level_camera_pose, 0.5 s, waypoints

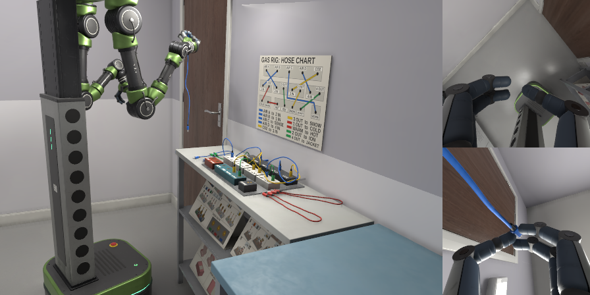R -178 -137 1947, -14 -50 86, -88 -34 -34, 0, tips 0 -9 130, 12 12 132, -12 1 127. L -588 276 2129, -14 94 32, 92 24 -30, 16, tips 0 17 130, 12 -16 131, -12 -16 130. Base. Camera 1334, 1 24 97, 100 -3 0
R455466737486450586412466466000t500500500i500500500m500500500 L353569782486594532592524470016t500500500i500500500m500500500 B500500500

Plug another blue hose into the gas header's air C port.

R456466736486450586412466466000t500506498i500484487m500499499 Li500501500m500501500 B466379528
